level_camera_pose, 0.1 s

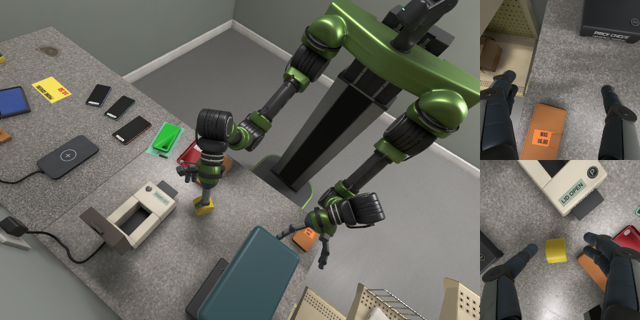R -4 646 267, -25 96 -14, -33 4 94, 71, tips 0 -44 146, 12 44 147, -12 44 147. L 345 692 121, -27 80 -53, -86 4 51, 126, tips 0 75 145, 12 -74 147, -12 -74 147. Camera 774, 18 84 52, 98 -21 0
R499662317475596486467504594071t500500500i500500500m500500500 L586673280473580447414504551126t500500500i500500500m500500500

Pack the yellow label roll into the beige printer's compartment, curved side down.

R510664317475596489463501593077t500496500i500502500m500502500
